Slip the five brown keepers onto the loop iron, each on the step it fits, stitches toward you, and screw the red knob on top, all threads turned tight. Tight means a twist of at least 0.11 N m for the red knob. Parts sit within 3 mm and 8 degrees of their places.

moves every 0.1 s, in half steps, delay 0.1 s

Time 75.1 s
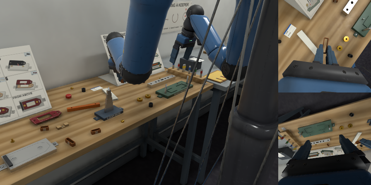C525 R553582531483597519425500433094e592565458 L484604516516591538592500461014e500559417

L459454402498532501500
L460460401498532501500
L464474399497530499500
L470488402499530498500
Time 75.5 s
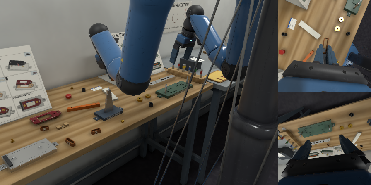C525 R553582531483597519425500433094e592565458 L476595497522591534582501443014e499561409

L479500422499524498500
L487508448500516500500
L495508475498508501500
L499502494
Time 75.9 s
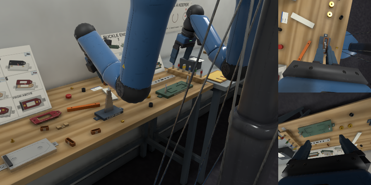C525 R553582531483597519425500433094e592565458 L471594480528591530572500430014e500563402

hold
hold
hold
hold
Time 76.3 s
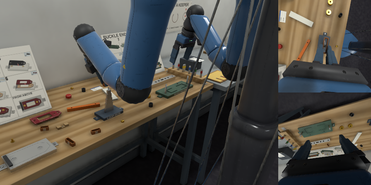C525 R553582531483597519425500433094e592565458 L471594479528592528571500429014e500563401

hold
L502508499
L501518497
L501526497
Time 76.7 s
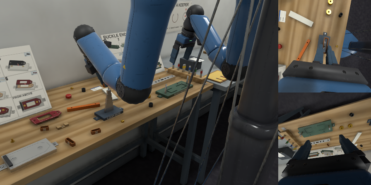C525 R553582531483597519425500433094e592565458 L471596479529592528571500429014e501563401

L499528498502500499500
L500532500
L500536500
L500540500
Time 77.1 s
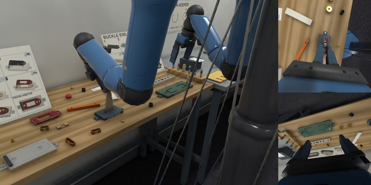C525 R553582531483597519425500433094e592565458 L471603479529591529571500429014e502563400

L500544500
L500544500
L500544500
L500544500
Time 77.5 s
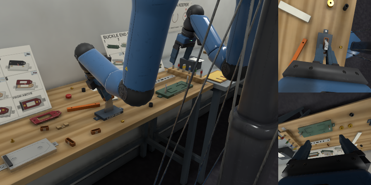C525 R553582531483597519425500433094e592565457 L471612479529591529571500429014e502563399

L500544500
L500540500
L500536500
L500530500
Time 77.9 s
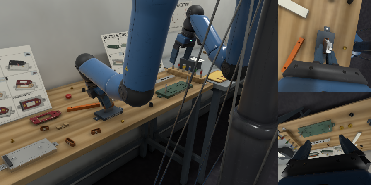C525 R553582531483597519425500433094e592565457 L471622479529591529571500429014e502563399

L499522498
L499512498
hold
hold
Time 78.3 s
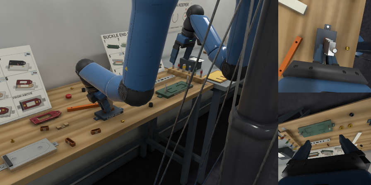C525 R553582531483597519425500433094e592565458 L471626479529591529571500429014e502563399

hold
L500498500500500500511
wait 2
L500500500
hold
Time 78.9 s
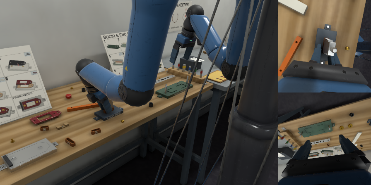C525 R553582531483597519425500433094e592565458 L471626479529591529571500429025e502563399

hold
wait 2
L500474500
L500444500
L500414500
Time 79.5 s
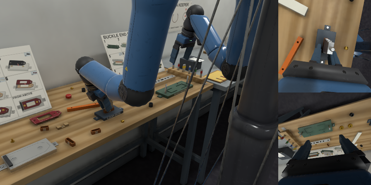C525 R553582531483597519425500433094e592565458 L471622479529591529571500429025e502563399

L502394499500500500535
L503390501
L506402503497504499500
L524434507495510503500
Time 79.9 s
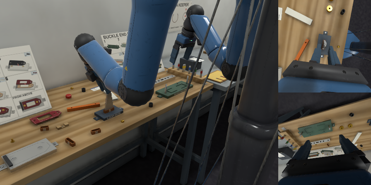C525 R553582531483597519425500433094e592565458 L471597479529591529570500429025e501563400

L545470511494520506500
L561506507491534509500
L564532496488550516500
L543550471489566522500
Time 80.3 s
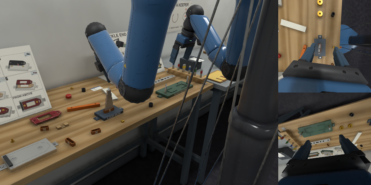C525 R553582531483597519425500433094e592565458 L483597480526595515550500413060e503563403

L514558447492578523500
L487552432497584523500
L472540429498586522500
L460528433502586520500
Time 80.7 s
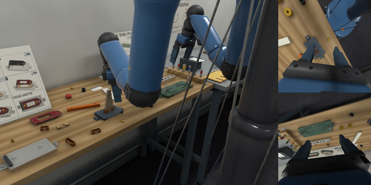C525 R553582531483597519425500433094e592565458 L482608467513599499490500401060e508564396

L454518439505584518500
L452510442506580515500
L451504445507578512500
L448502449508578509500
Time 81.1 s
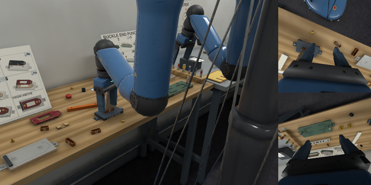C525 R553582531483597519425500433094e592565458 L473611455502600499439500420060e511565388

L449502450509576509500
L453504453511572508500
L454506455512570505500
L455506456511570503500
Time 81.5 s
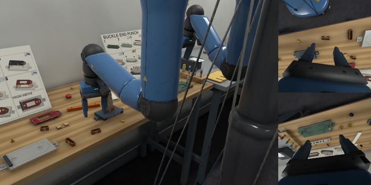C525 R553582531483597519425500433094e592565458 L461612443498600509404501472060e517564381

L456508458511570503500
L459512459510568501500
L459512459509568500500
L459514459511570499500
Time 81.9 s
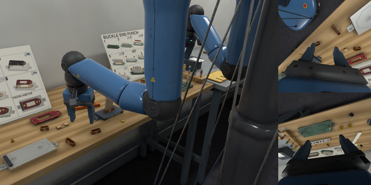C525 R553582531483597519425500433094e592565457 L453614434504599516402501518060e518564382

L461516460510568497500
L467514466508556498500
L476510474505540497500
L489504488502522499500
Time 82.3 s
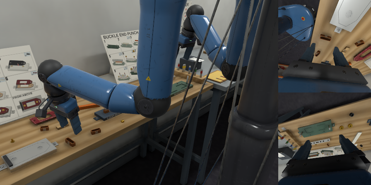C525 R553582531483597519425500433094e592565458 L445618426515597519421500562060e511565387

L498500497
hold
L502500499500500500500
L500500500
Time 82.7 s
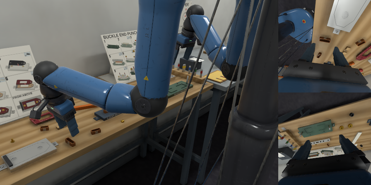C525 R553582531483597519425500433094e592565458 L445618425515597519423500564060e511565387

hold
hold
hold
L502520499
L501540497500498500500
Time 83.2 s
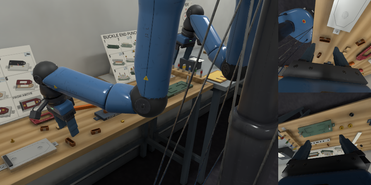C525 R553582531483597519425500433094e592565458 L444618425515597519424500564060e511565387

L501546497
L499542498
L499532498
L500520500500500500481
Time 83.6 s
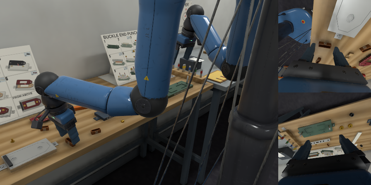C525 R553582531483597519425500433094e592565458 L445627425516597519423500564060e510565387

L500510500
L500504500
hold
hold
